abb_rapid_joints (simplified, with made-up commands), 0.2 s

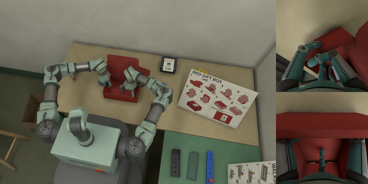R joints 81 19 -98 82 -122 90 64, 532 -67 779, -2 5 -100, -89 46 4, 84, tips 0 -51 147, 43 25 147, -43 25 146. L joints 85 26 -95 90 -122 95 39, 528 104 828, 0 -5 -100, 100 5 0, 25, tips 0 -28 103, 12 -5 148, -19 -7 151. Torso joints 315. Base. Camera -200 -277 2163, 47 10 -88, 21 -98 0
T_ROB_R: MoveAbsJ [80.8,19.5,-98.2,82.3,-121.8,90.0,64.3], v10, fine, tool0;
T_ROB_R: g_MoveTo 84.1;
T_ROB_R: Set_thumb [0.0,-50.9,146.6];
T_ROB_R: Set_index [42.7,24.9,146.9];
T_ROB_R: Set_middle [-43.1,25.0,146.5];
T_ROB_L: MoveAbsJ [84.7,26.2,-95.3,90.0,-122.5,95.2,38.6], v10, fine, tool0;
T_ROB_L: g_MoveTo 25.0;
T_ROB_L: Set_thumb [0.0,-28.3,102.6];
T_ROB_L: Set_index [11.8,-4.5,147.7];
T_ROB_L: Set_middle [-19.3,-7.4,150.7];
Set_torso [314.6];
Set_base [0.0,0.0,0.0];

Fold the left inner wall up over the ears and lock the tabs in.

T_ROB_R: MoveAbsJ [79.0,20.3,-97.7,82.5,-122.6,87.5,65.0], v40, fine, tool0;
T_ROB_R: g_MoveTo 82.6;
T_ROB_R: Set_thumb [0.0,-52.8,146.6];
T_ROB_R: Set_index [37.2,23.8,148.5];
T_ROB_R: Set_middle [-43.4,25.2,146.5];
T_ROB_L: MoveAbsJ [82.1,28.1,-93.0,90.0,-121.5,91.6,37.9], v60, fine, tool0;
T_ROB_L: g_MoveTo 10.0;
T_ROB_L: Set_thumb [0.0,-28.5,101.8];
T_ROB_L: Set_index [-1.2,0.2,141.7];
T_ROB_L: Set_middle [-6.7,-4.7,146.6];
